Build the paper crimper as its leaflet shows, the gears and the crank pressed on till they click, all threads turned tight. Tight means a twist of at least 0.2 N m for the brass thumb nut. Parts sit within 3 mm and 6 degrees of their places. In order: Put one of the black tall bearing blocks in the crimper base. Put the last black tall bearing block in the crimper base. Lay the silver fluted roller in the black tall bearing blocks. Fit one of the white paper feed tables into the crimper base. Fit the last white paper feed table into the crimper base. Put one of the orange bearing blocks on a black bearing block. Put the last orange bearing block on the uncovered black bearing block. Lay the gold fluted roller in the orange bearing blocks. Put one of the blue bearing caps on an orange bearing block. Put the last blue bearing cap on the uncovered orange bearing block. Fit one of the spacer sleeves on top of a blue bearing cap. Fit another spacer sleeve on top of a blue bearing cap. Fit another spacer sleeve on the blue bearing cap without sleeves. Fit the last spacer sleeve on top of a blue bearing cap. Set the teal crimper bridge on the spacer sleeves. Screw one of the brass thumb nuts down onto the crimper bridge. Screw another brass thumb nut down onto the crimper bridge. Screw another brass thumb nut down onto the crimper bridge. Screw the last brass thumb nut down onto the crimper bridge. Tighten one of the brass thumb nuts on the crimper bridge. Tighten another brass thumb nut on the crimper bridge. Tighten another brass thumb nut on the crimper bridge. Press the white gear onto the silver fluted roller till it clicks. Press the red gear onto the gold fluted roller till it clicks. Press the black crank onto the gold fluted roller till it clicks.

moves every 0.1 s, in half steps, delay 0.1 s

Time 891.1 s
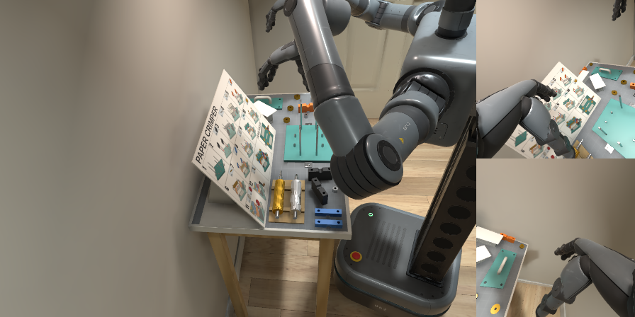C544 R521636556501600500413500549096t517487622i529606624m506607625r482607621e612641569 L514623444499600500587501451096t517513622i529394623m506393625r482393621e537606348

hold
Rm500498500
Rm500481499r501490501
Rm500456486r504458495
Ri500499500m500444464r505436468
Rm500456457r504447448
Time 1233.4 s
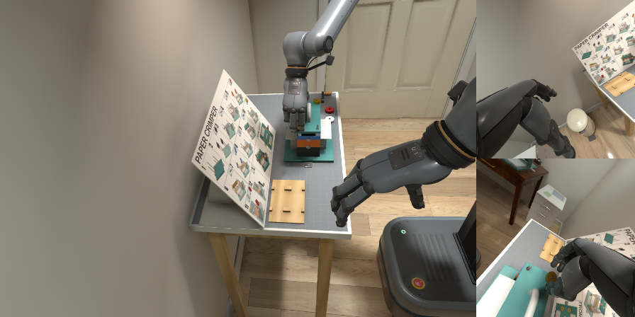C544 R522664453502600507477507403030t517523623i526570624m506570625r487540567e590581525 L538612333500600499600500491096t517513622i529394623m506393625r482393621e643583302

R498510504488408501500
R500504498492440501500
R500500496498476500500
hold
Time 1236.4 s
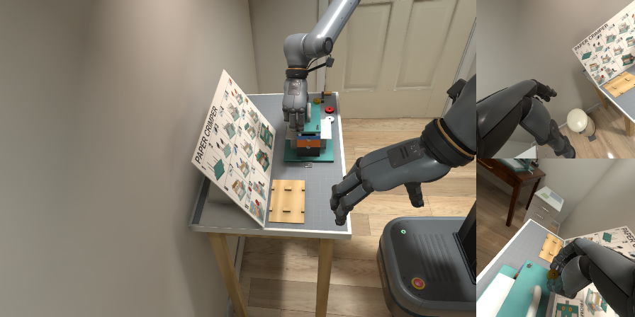C544 R522666454503600506456507410017t515529623i525564624m506561624r487540560e590576525 L538612334500600499600500491096t517513622i529394623m506393625r482393621e644582302

R502500500500556500500t504513497r500501498
R504500500500556500500
R504502498498562502500m500496498r500501499
R504502498497570506500
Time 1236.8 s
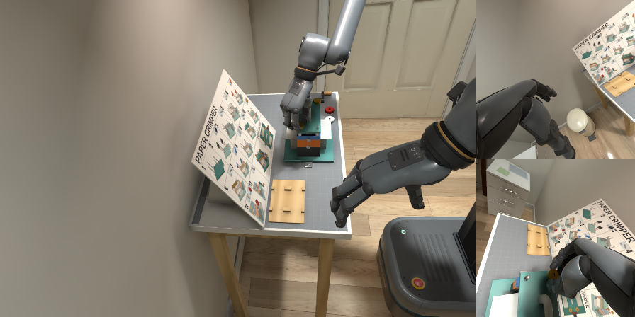C544 R522665454506600505423507436016t515529623i525564625m506561624r487541558e591573526 L538612333500600499600500491096t517513622i529394623m506393625r482393621e643583302

R504500498495578511500
R502502496497590510500r500501499e495552494
R500502496499600506500
R500500496500604504500
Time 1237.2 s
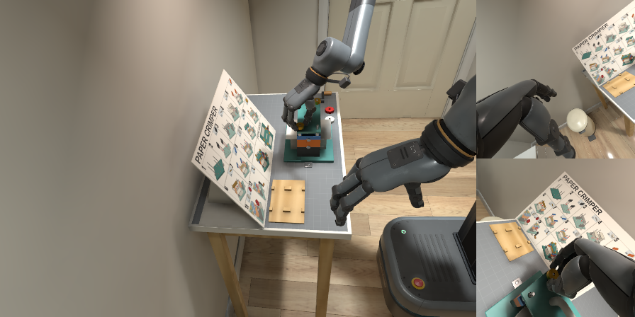C544 R522666454501600500401501484016t516530623i525564625m506561624r487542557e592582528 L538611334500600499600500491096t517513622i529394623m506393625r482393621e643583302

R498500496502604502500e462534432
R496500496502604500500
R496500496502604500500e466536415
R496500498502606500500
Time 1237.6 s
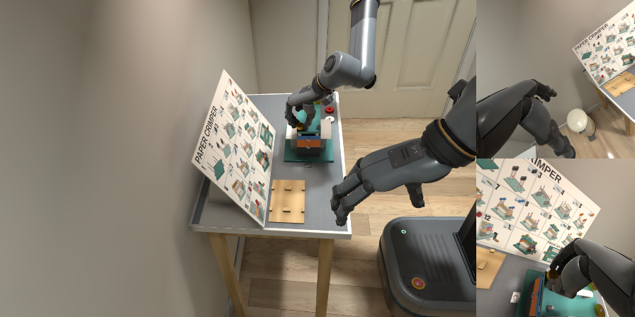C544 R522666454500600499418500557016t516529624i525564625m506561624r486542556e586589516 L538611334500600499600500491096t517513622i529394623m506393625r482393621e643583302

R496500498502606500500e478534412
R496500498502604500500
R496500500502590500500
R496500500502554498500
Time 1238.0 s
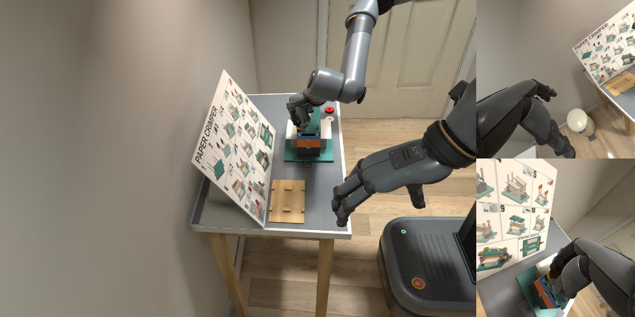C544 R522666454499600499481500598017t515529623i525564625m506561624r486542556e581597499 L539612333500600499600500491096t517513622i529394623m506393625r482393621e644583302

Rt505512497
hold
hold
R496500500t503508498i500496499m500497499
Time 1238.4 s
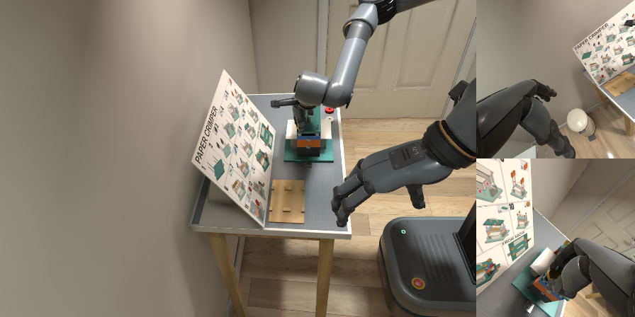C544 R523666454500600500504500600017t516529624i525564625m506561624r486542556e581599493 L539611333500600499600500491096t517513622i529394623m506393625r482393621e644583302

R496500500500500500500t500502500i500499500m500499500
Rt499499500i500501500m500501500
Rt500499500i500501500m500502500
Rt500498500i500502500m500502500
Rt501498500i500503500m500503500
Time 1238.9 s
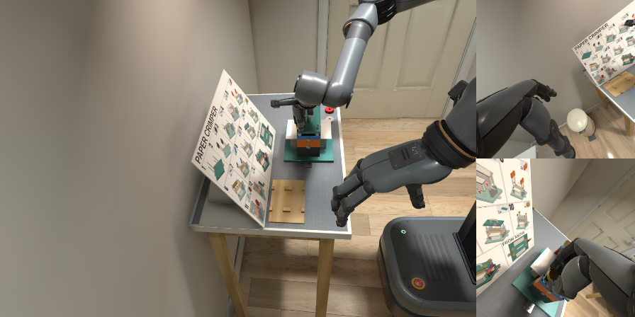C544 R522666454500600500504500600021t515527624i525566625m506564624r486542556e581599493 L538612333500600499600500491096t517513622i529394623m506393625r482393621e643583302

Rt501495500i500504500m500506500r500499502
Rt501496500m500507500r500499505
Rt501498500i500502500m500505500r500500506
Rm500502500r500499505
